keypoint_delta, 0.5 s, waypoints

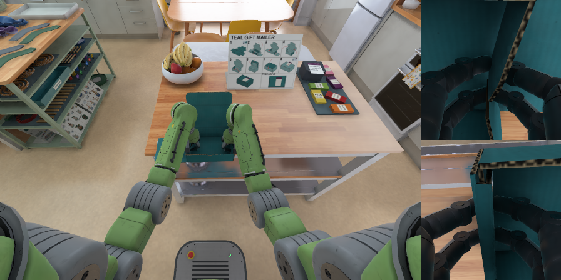R 100 701 454, -1 99 12, -100 -1 0, 3, tips 18 -12 143, 18 7 142, -18 8 143, -18 -11 143. L -94 705 460, 0 99 11, -100 0 -2, 0, tips 18 7 144, 18 -5 143, -18 -6 143, -18 7 143. Base. Head 0 55. Camera 728, 0 82 58, 100 0 0

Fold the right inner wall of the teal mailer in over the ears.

R500519500496501497505501496t500508496i500488495m500485494r500515494 L499503501501501499501501499t501480489i500530479m500536472r500463470 B500500500 E501500
